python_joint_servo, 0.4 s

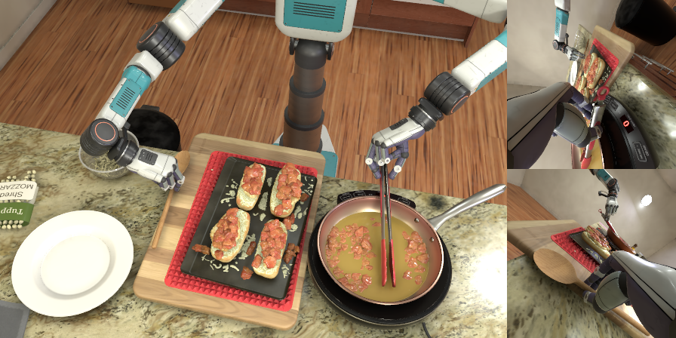R joints 59 34 -38 41 101 -94 -95, 586 -267 31, 0 26 -96, -3 96 26, 5, tips 14 37 122, 23 57 122, 6 57 123, -8 29 64, -17 31 56. L joints 94 71 -102 112 95 -33 -59, 527 233 136, 54 6 -84, -11 99 0, 18, tips 14 -30 123, 23 -63 123, 7 -63 123, -8 -29 65, -17 -31 56. Torso joints 472. Camera 1311 88 1053, -62 -13 -78, -21 98 0
right.servo_j([1.028, 0.588, -0.670, 0.716, 1.767, -1.634, -1.664])
right.gripper.move(0.005)
right.move_thumb(0.014, 0.037, 0.122)
right.move_index(0.023, 0.057, 0.122)
right.move_middle(0.006, 0.057, 0.123)
right.move_ring(-0.008, 0.029, 0.064)
right.move_little(-0.017, 0.031, 0.056)
left.servo_j([1.636, 1.242, -1.776, 1.963, 1.665, -0.578, -1.021])
left.gripper.move(0.018)
left.move_thumb(0.014, -0.030, 0.123)
left.move_index(0.023, -0.063, 0.123)
left.move_middle(0.007, -0.063, 0.123)
left.move_ring(-0.008, -0.029, 0.065)
left.move_little(-0.017, -0.031, 0.056)
torso.move(0.472)

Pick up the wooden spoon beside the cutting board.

right.servo_j([1.027, 0.589, -0.669, 0.717, 1.767, -1.633, -1.663])
right.gripper.move(0.000)
right.move_thumb(0.018, 0.063, 0.109)
right.move_index(0.021, 0.045, 0.118)
right.move_middle(0.005, 0.044, 0.116)
right.move_ring(-0.008, 0.029, 0.063)
right.move_little(-0.016, 0.031, 0.058)
left.servo_j([1.634, 1.243, -1.774, 1.962, 1.668, -0.578, -1.025])
left.gripper.move(0.039)
left.move_thumb(0.015, -0.019, 0.122)
left.move_index(0.024, -0.075, 0.123)
left.move_middle(0.007, -0.076, 0.123)
left.move_ring(-0.009, -0.031, 0.074)
left.move_little(-0.018, -0.031, 0.062)
